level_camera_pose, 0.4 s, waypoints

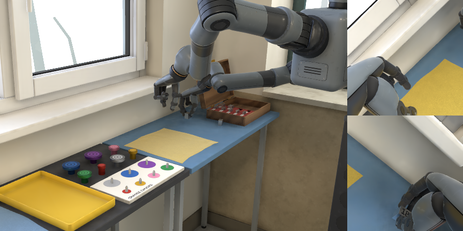R 79 569 1844, -2 100 1, -85 -3 53, 12, tips 17 33 123, 25 61 125, 6 61 124, -13 40 62. L -9 459 1578, -1 100 1, 74 1 -67, 19, tips 16 -22 124, 26 -71 125, 6 -44 75, -13 -40 67. Base. Camera 618, 1 30 95, 100 -3 0
R520642711498600501415497553012t500500500i500500500m500500500r500500500 L498615645499600501574501433019t500500500i500500500m500500500r500500500 B500500500

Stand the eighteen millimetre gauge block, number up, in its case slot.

R537633719498600501415498553000t503524491i499488496m500488495r500501496 L498615645499600501574501433018i500501500
